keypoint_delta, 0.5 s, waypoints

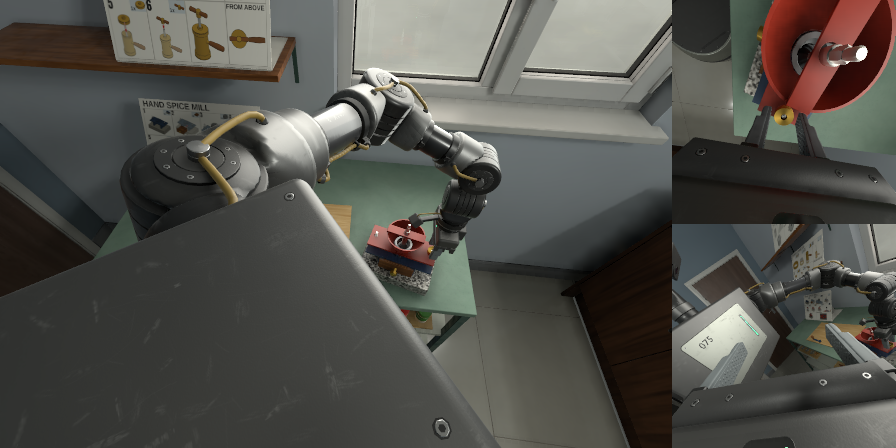R 321 226 -3, -79 7 61, 59 36 72, 110. L 264 692 421, -3 100 1, 18 0 98, 35. Head 60 54. Camera 828, 0 81 59, 100 0 0

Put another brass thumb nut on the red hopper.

R499500500501500500501500500 L479430494516496512510502513
